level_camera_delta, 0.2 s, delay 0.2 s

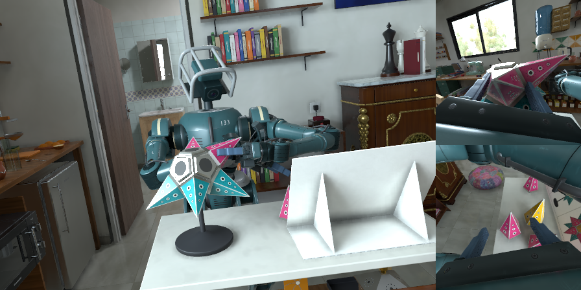R 181 380 1224, 79 61 10, 24 -15 -96, 89. L -32 250 1047, -95 -13 -30, -32 34 88, 74. Base. Camera 512, -2 21 98, 99 12 0

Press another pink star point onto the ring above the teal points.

R500500500 L488511495500500500491 B500500500
